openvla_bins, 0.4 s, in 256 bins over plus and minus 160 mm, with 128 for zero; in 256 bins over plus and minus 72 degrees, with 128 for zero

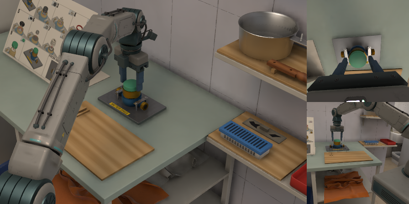R -72 -63 1668, -1 83 56, 71 40 -57, 65. Base. Camera 1786, 2 -82 -57

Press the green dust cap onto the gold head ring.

129 123 125 128 128 128 157 128 128 128
